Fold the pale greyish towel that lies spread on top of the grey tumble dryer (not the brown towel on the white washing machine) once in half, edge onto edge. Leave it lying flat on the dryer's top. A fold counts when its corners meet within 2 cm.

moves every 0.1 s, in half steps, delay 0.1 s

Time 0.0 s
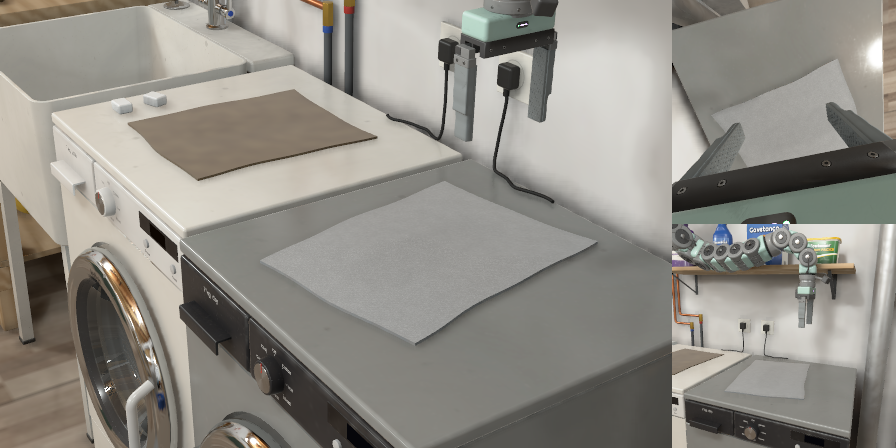C527 R547622564500600500416500446110e511550604

hold
R500506500
R500520500e500520500
R500536500e500538500
R500548503e500548500
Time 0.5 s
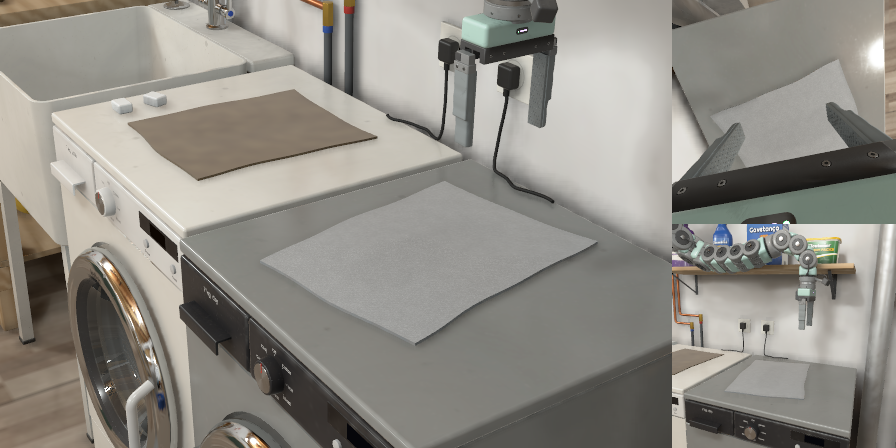C527 R547625564500600500416500446110e511551604

R500548500e500546500
R500542500e500542500
R500530500e500534500
hold
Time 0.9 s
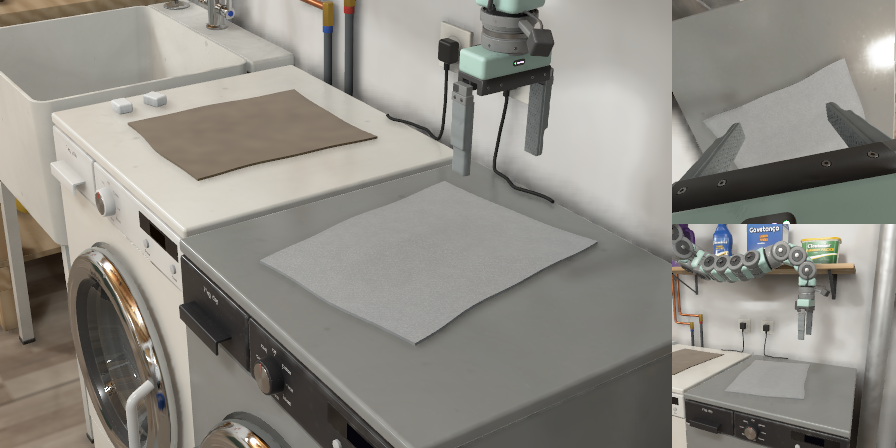C527 R547635564500600500416500446110e511561604

hold
hold
hold
hold
B501500498
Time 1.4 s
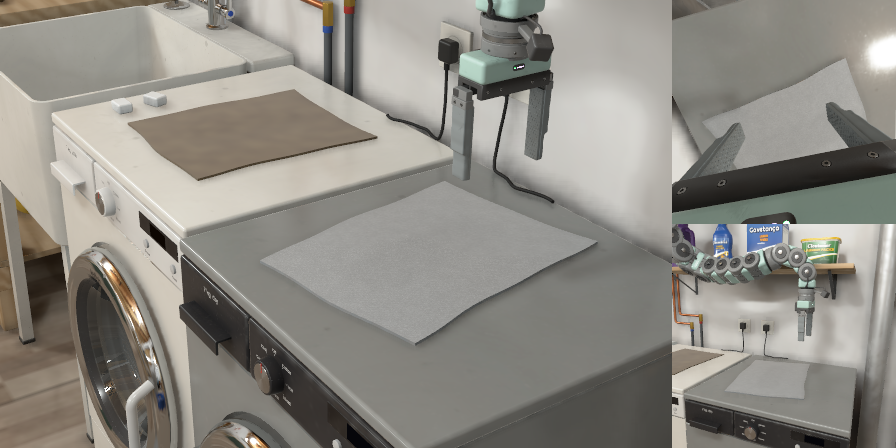C527 R547635564500600500416500446110e511563604

B507499487
B517497470
B526495457
B527495456
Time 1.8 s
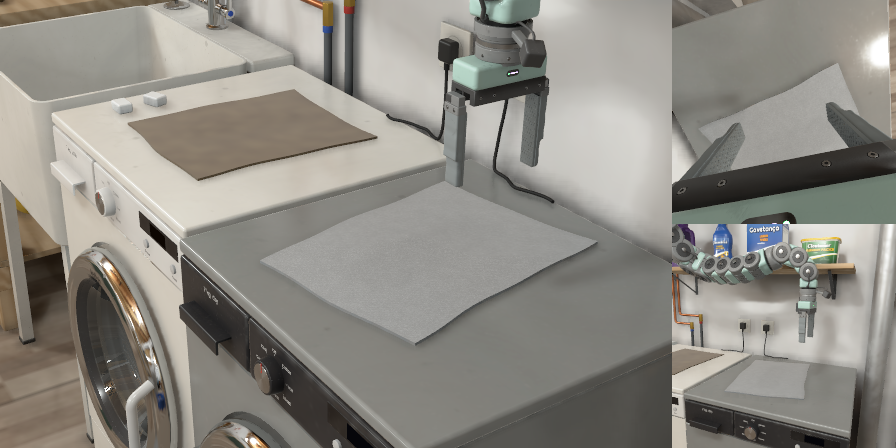C527 R543636556500600500414500450110e509563598

B520497466
B509499484
hold
hold
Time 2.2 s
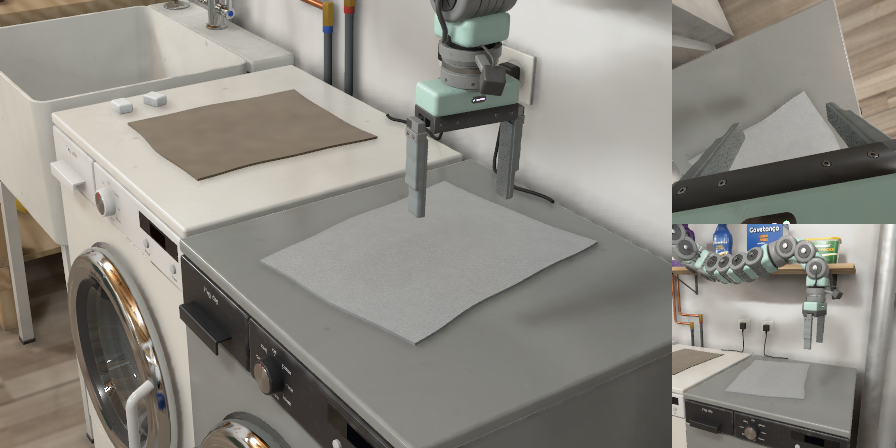C527 R532635535500600500409500459110e502563581

hold
hold
hold
R504512510500498500460
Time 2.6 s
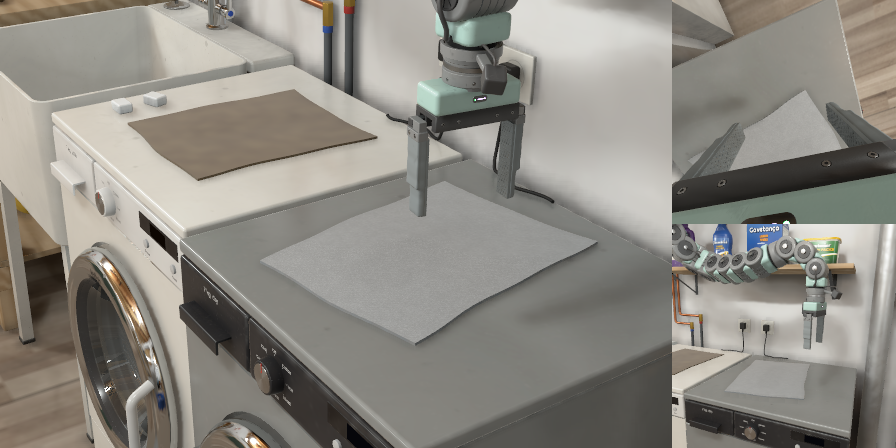C527 R533635537500600500409500458110e503563582

R509524522499496501460e492526509
R515534534499494501460e479544505
R516540538499494501500e473552502
R517544546501492501500e480548506
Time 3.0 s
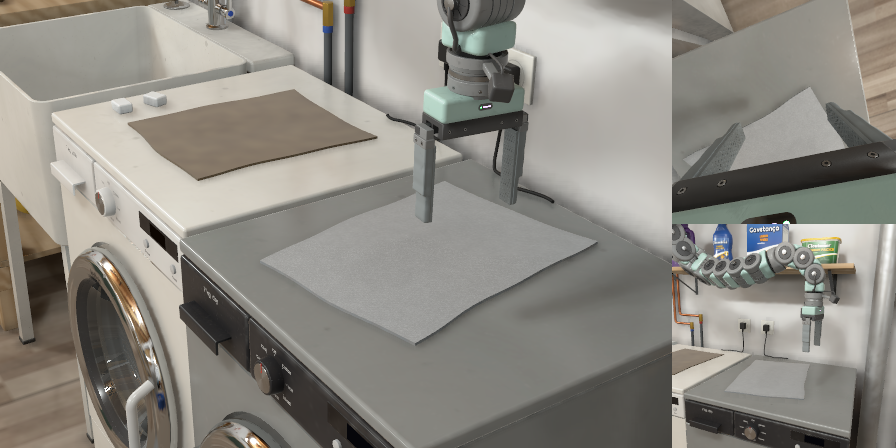C527 R535641542499600499411498455105e501568583

R518540548500492500460
R521536548499492501460
R522536549499494501460
R522536552500494500460
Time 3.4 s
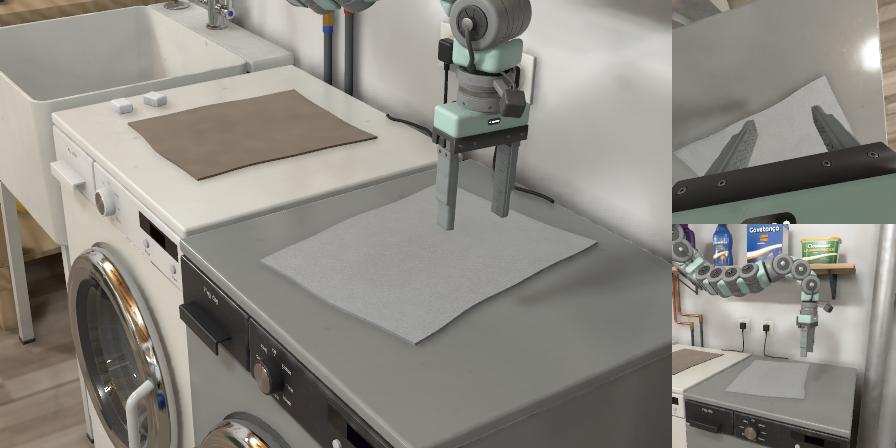C527 R539649552497600498413497450069e498577586

R522532552499494501500
R525528555499492501500
R525530557500492503500
R521532559500492503500
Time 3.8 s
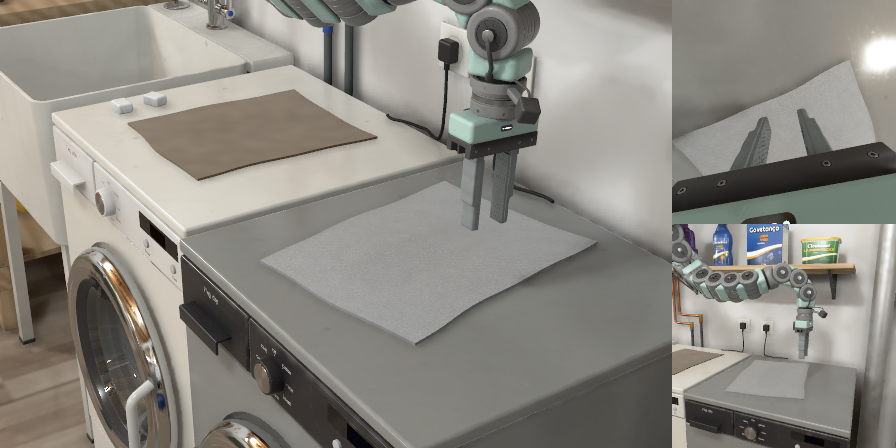C527 R544656563496600497416495446034e499583591

R528528563500492500500e513516532
R528526566499494501500
R530524567499494501500
R531524572499492501500
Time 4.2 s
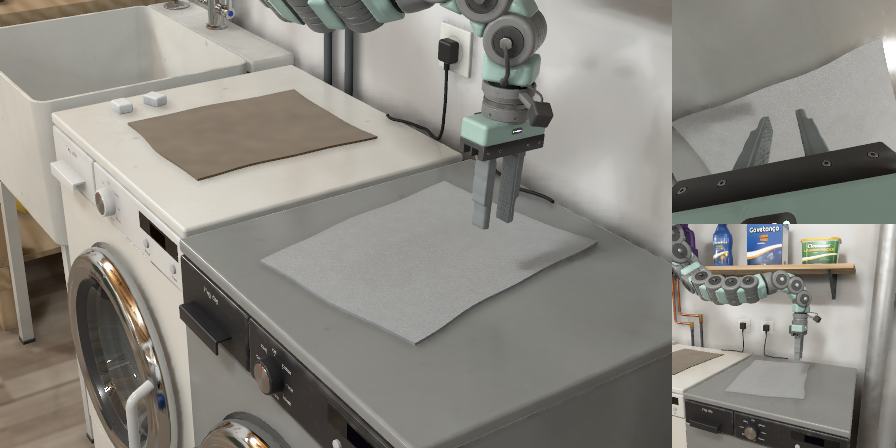C527 R549662576495600496419493442034e502587598

R530524573499492501500
R533524576499492501500
R531522574499494501500
R521512548500496500500
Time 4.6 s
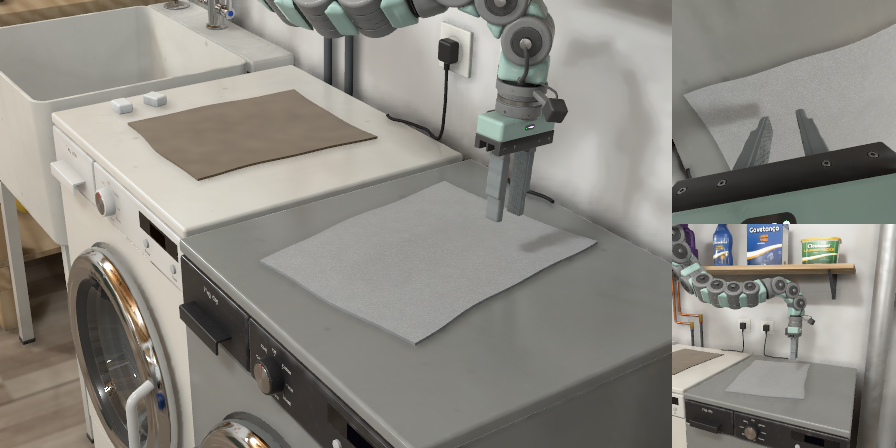C527 R556667592494600494422492437034e507592607

hold
R499500499e501486504
Re502484504
hold
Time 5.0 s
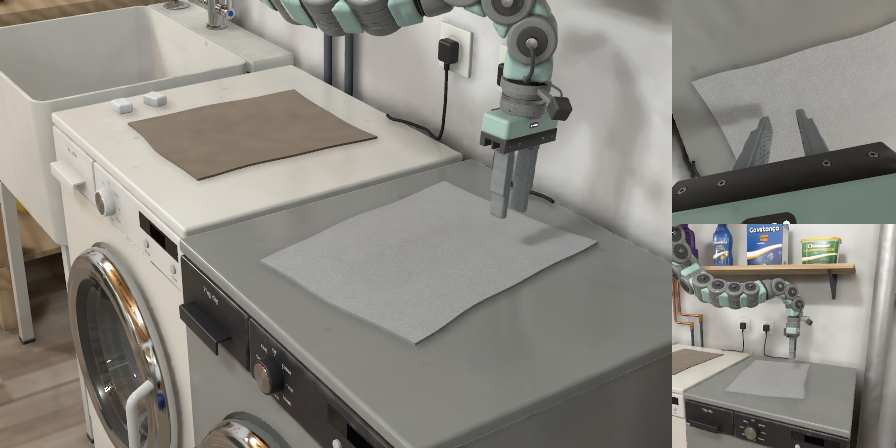C527 R558668596494600495423492437034e509592611

hold
R510504521500498500500
R521512542
R530516564499496501500
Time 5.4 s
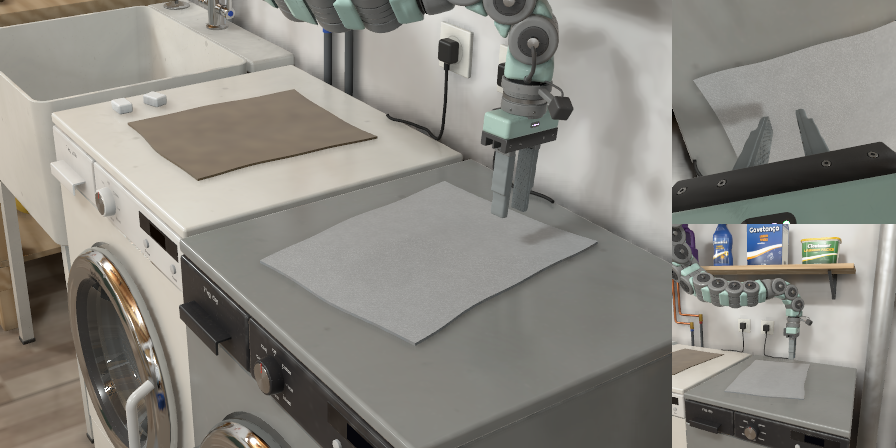C527 R559669599494600495424492436034e509591612

R531518572499494501500
R534520577499494501500
R531520572499496501500
R527516565499496501500
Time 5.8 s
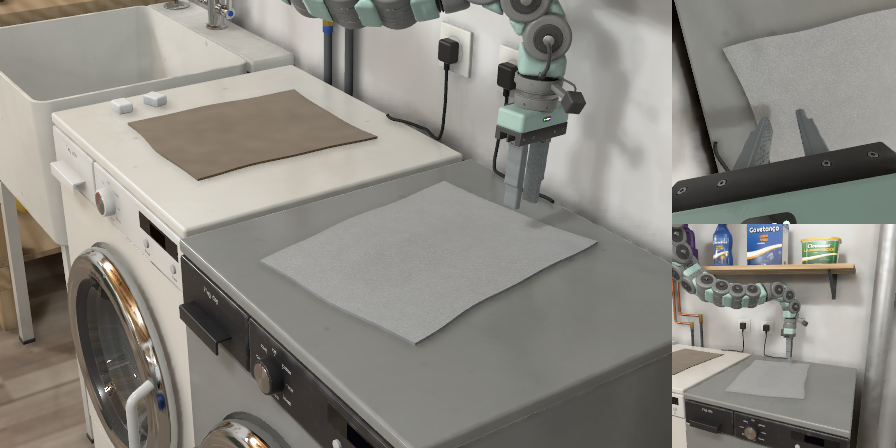C527 R566672614493600494426490433034e516594623

R519510546499496501500
R512504525
hold
R500500500
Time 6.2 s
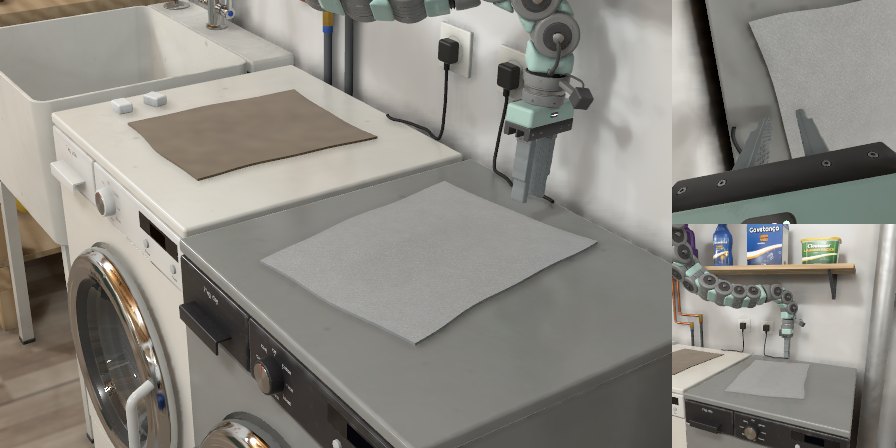C527 R569674622492599493428489432034e521595632

hold
R500502500
R493518493
R488534489
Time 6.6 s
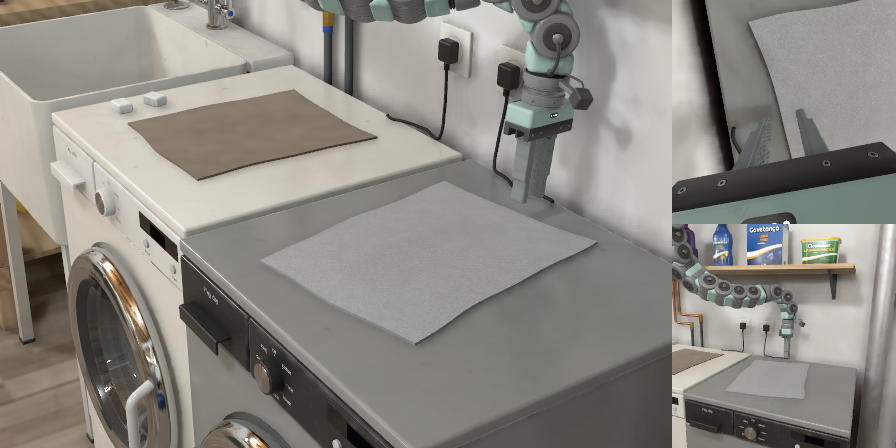C527 R569675622492599493428490432034e521595632

R489536492
R496530496
R500520497
R500514500
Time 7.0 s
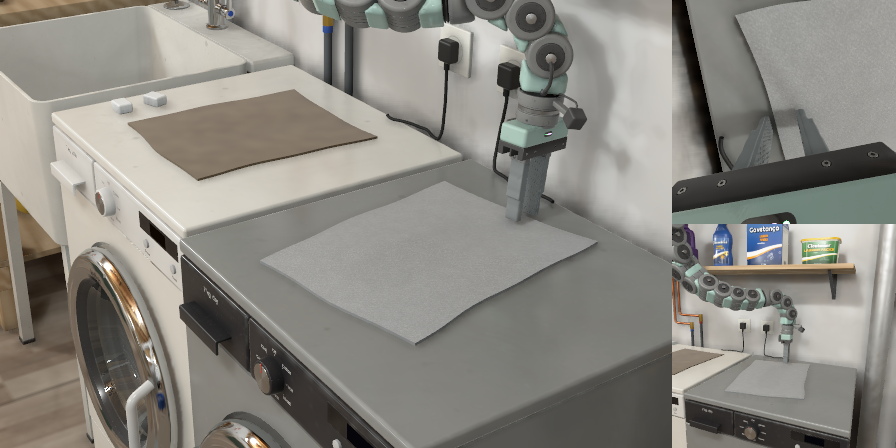C527 R567682620492599493427489432034e520598632

R501506501
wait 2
R501504501500500500493
hold
R501504501500500500493
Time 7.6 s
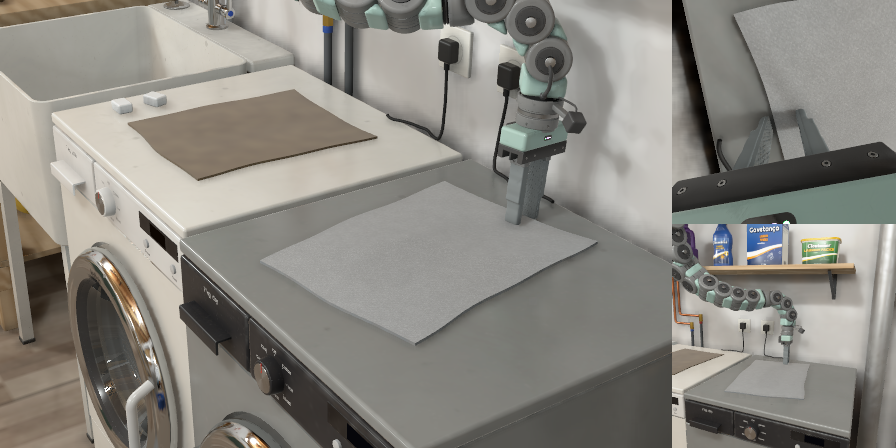C527 R567683620492599493427489432034e520599632

hold
R500502500500500500493
R499502501501500499493
hold
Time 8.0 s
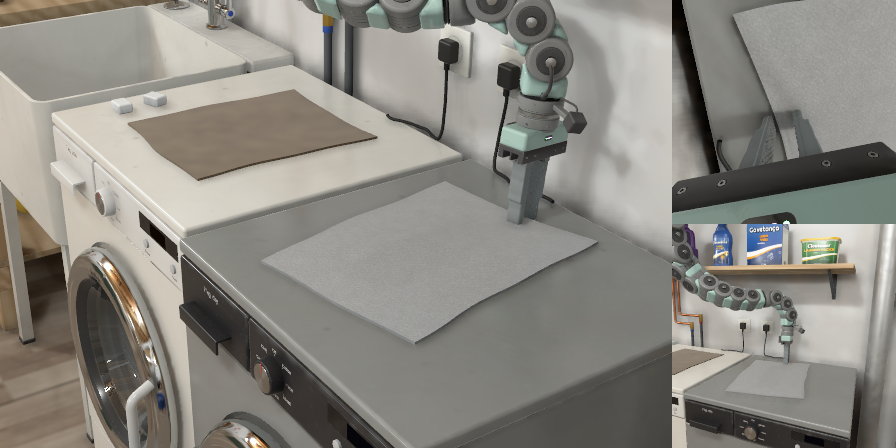C527 R568683620492599493428489432025e520599632

R499504501500500500496
hold
hold
hold
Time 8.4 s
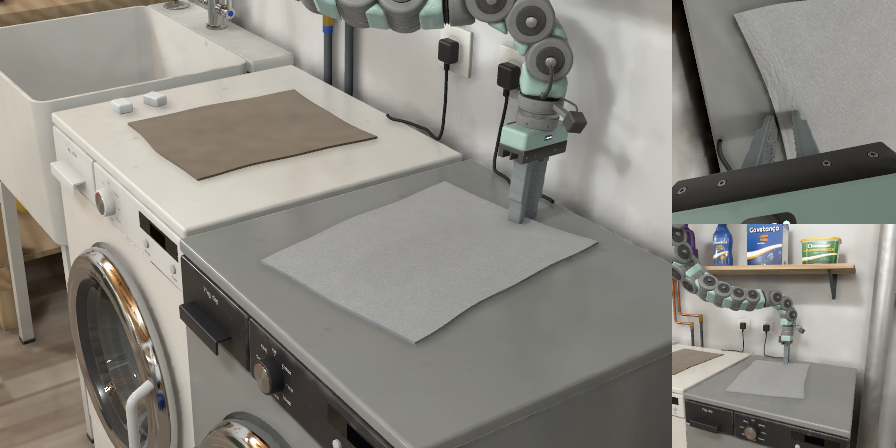C527 R568683620492599493428489432021e520599632

R500500503501500499497
R500496503
R500490500503500497500
R500482500504500496497
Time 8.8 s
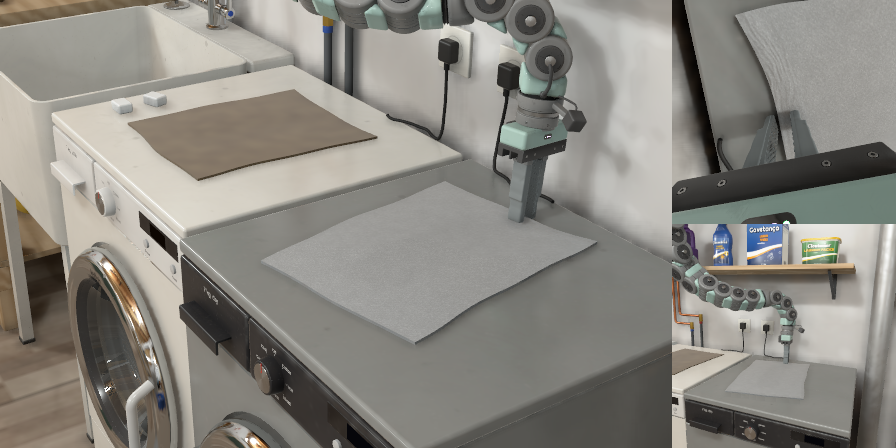C527 R568682620493599493428490432019e520599632

R496474493506500494497
R493468493507500493497
R494478494506500494500
R496492499504500498497
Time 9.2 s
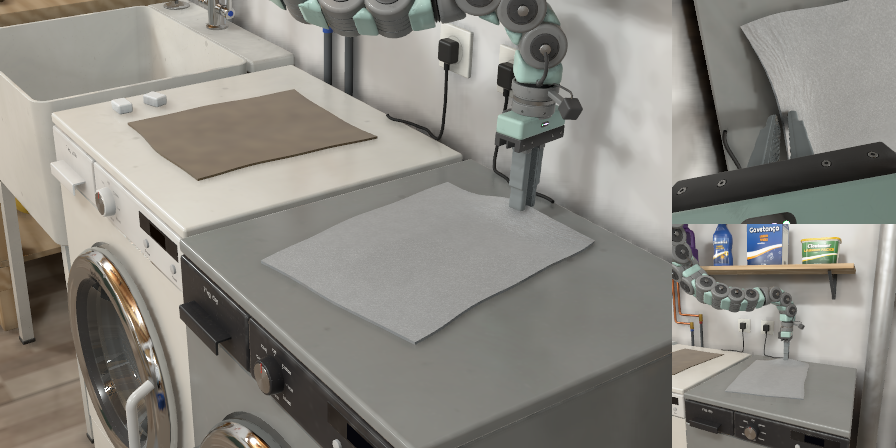C527 R567676619497600497427496431014e515598626

hold
R501500499500500500497
hold
R500500500500500500497
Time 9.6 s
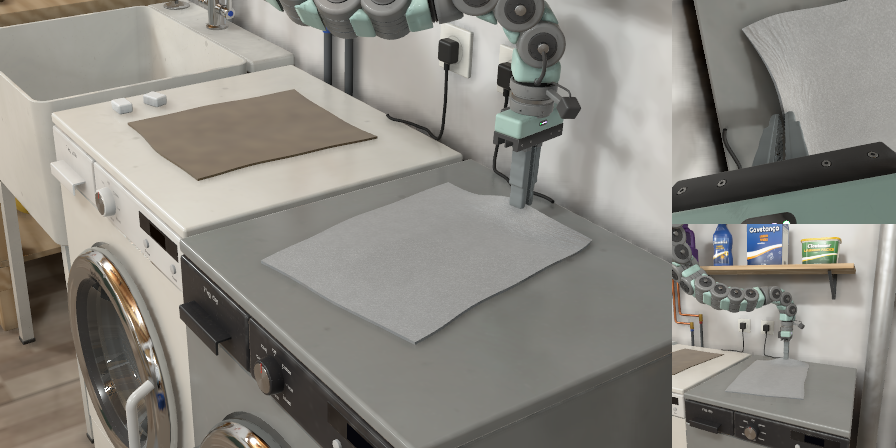C527 R567676619498600498427497431007e514598624

R500500500
hold
R499496499501500499500
R484468482508500491500
R464440463514502486507e423478407
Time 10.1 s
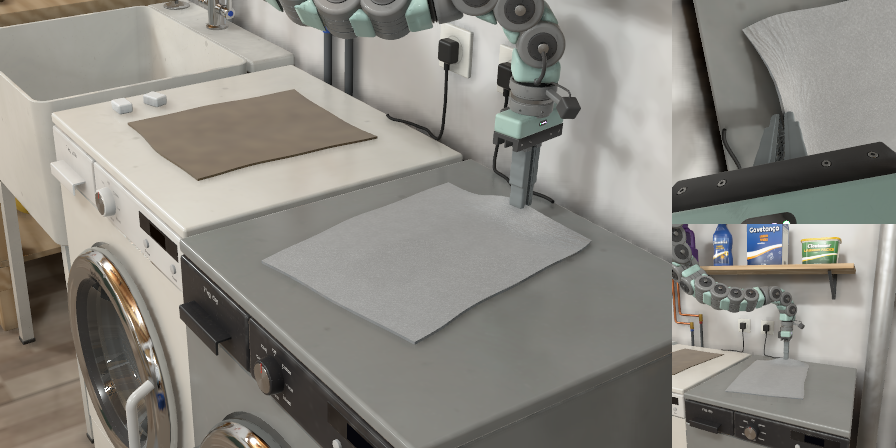C527 R566676619498600498428497431005e514598623

R445434447515502484500e406468393
R438442446515500487507
R432450441515500490500
R429458438517500488500
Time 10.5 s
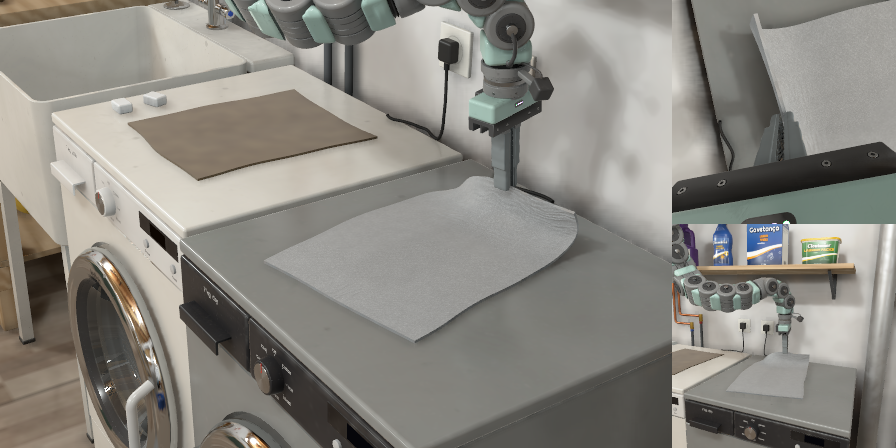C527 R557663610509599506427511432004e496593604

R427468435517500486500
R426476432518500484500
R425484431518500484500
R426492429517500483500
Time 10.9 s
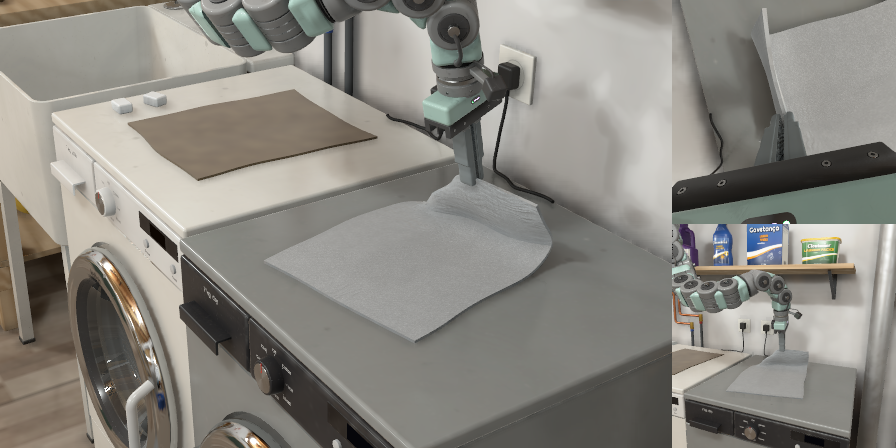C527 R542655597519597517429526434004e474592589

R426504429515500484500
R429512429514500486500
R431520431512500487500
R429528432511500488500
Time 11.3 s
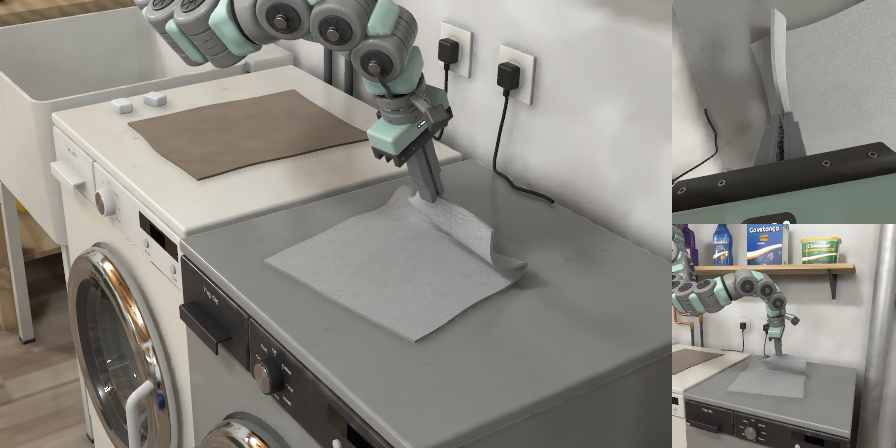C527 R527656582530591528434541438004e455594582

R432536438508500489500e449512487
R434542436508500489500e459510485
R436548436507500490500e474516484
R441552440506500494500
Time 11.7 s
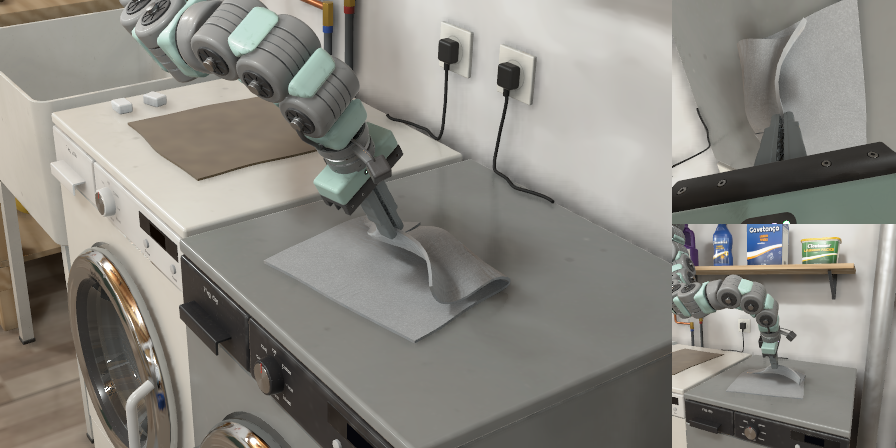C527 R512663568538585536438552442004e444598579

R454552459503500497500
R470546474
R486538489
R499532499
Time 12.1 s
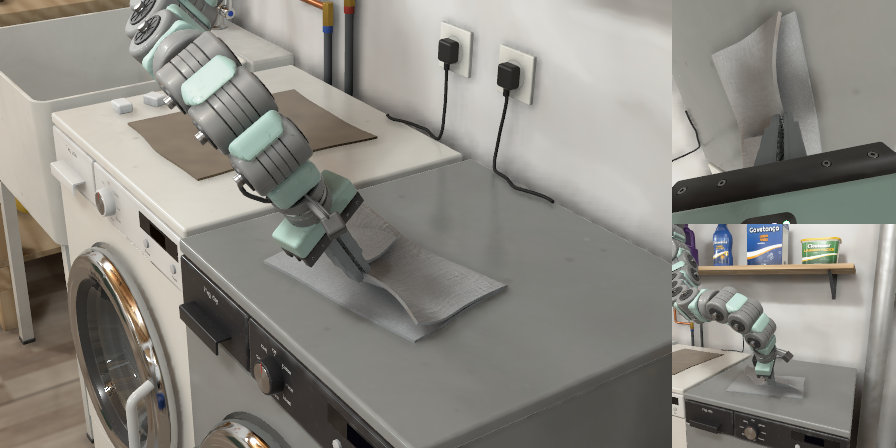C527 R502673559542582539440557444004e444602576

R500522503
hold
hold
hold
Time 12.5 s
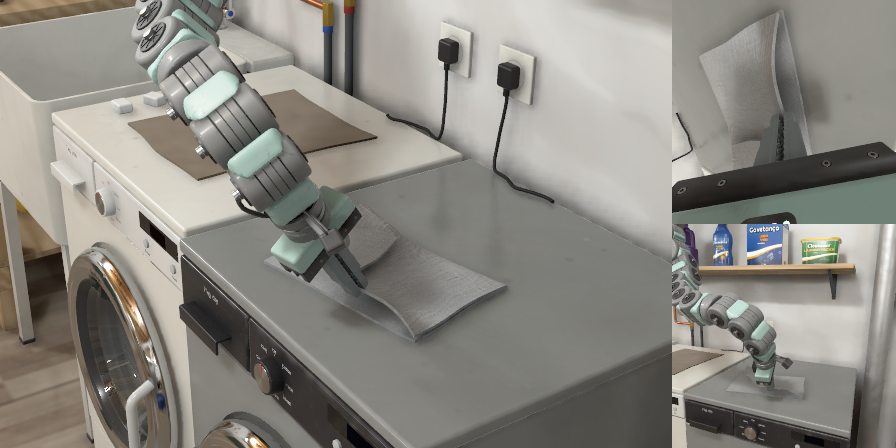C527 R502678559541583538440556443005e445603576

R500502500500500500531
hold
R501500501
R501500501
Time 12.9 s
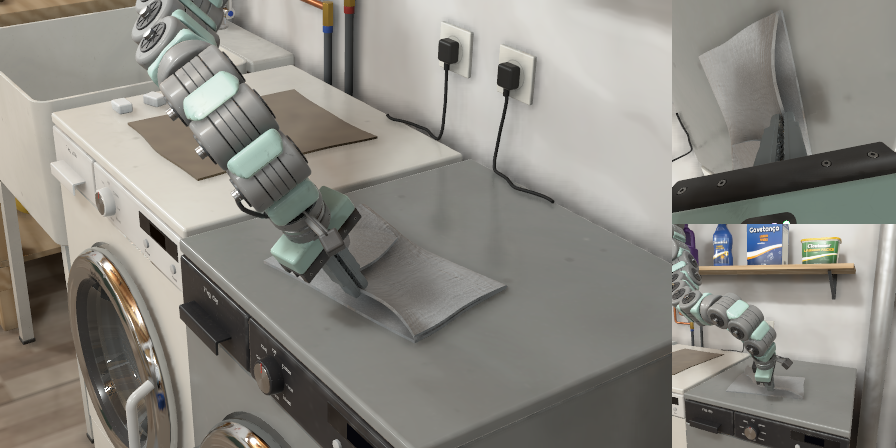C527 R502678559541583539440556443005e445603576

hold
hold
hold
hold
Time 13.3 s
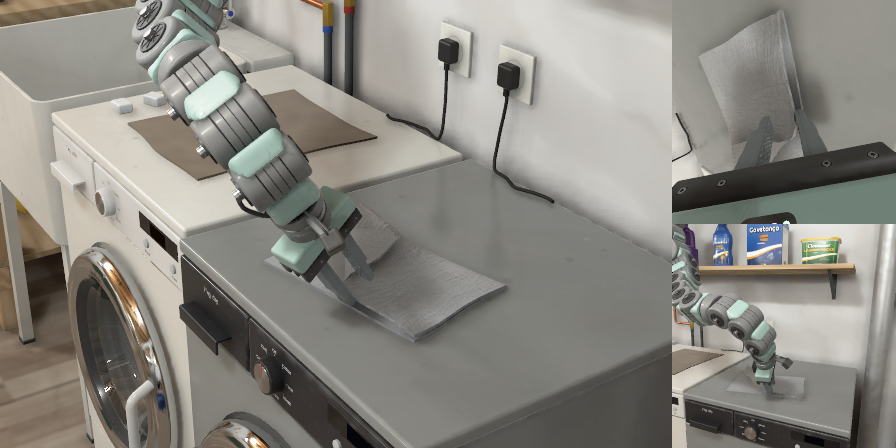C527 R502678559541583538440556443035e445603576

R497494497499502501500
R491486492497504506500
R488470489495510511500
R496450493490516519500
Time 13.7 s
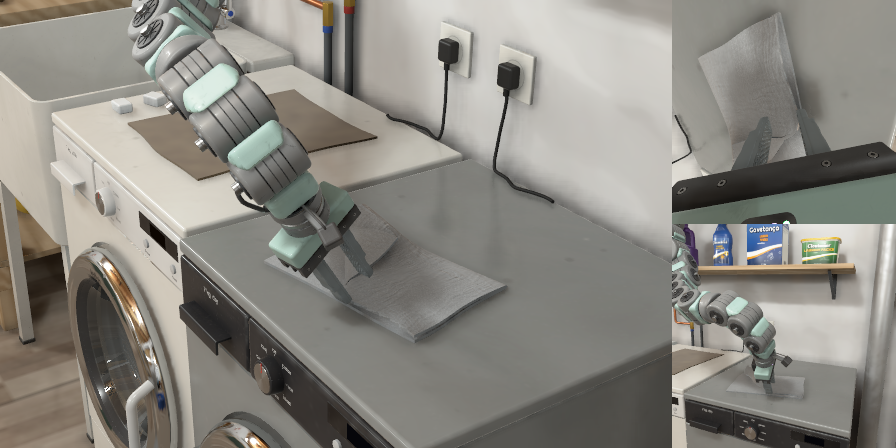C527 R501676558539585536437553444036e444602576

R506454514488520524500
R516482541488522527500
R523504563488524527500e506508537
R525510569486524526500e519516538
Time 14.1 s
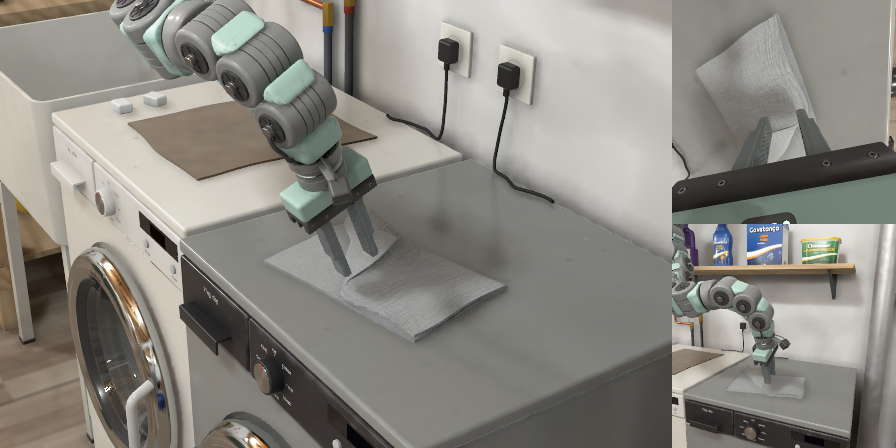C527 R503669562527593523421535450036e441597580

R525508566486524526500
R527508565488522527500
R527508565488522527500
R525508566488524527500e567496526
